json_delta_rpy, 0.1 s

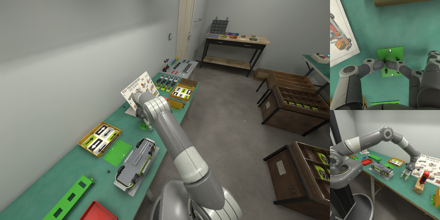R 637 399 22, -1 -2 -100, -52 -85 2, 2, tips 0 -14 158, 30 117 164, 0 11 160, -30 115 165. Base. Camera 21 163 812, 70 5 -71, 8 -100 0

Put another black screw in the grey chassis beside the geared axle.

{"arm": {"position": {"x": 0.0, "y": 0.0, "z": 0.6}, "grip": 0.00, "thumb": {"thumb_x": 0.0, "thumb_y": 1.4, "thumb_z": -1.1}, "ring": {"ring_x": 0.0, "ring_y": -2.5, "ring_z": 1.3}}}
